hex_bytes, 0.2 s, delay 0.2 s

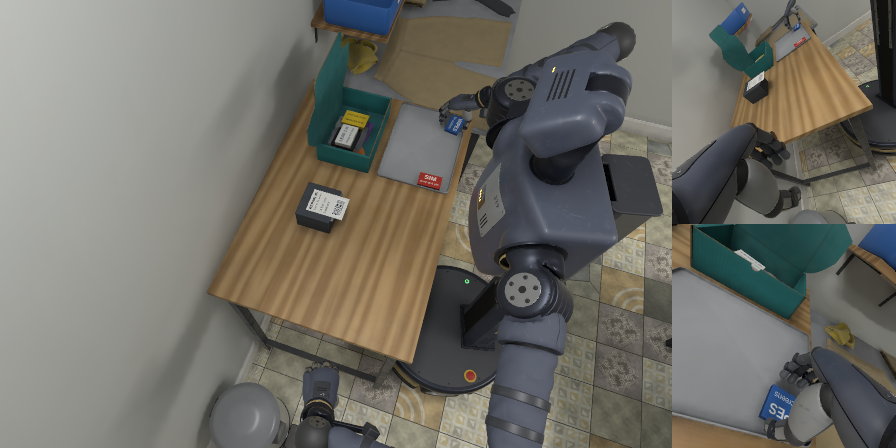R 388 1180 997, -6 100 -7, -87 -2 49, 56, tips 15 12 124, 21 83 126, 4 83 125, -13 83 122, -28 85 109. L -28 1052 120, -1 100 0, -8 0 -100, 38, tips 15 -20 125, 21 -73 125, 4 -73 126, -13 -73 121, -28 -76 109. Base. Camera 1217, -1 89 46, 100 1 0

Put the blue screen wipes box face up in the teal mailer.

7FE8028368067E68006C18008008008008008008008008008008008008008008008008008008008008009A0800800800800800800800800800800800800800800800800800800
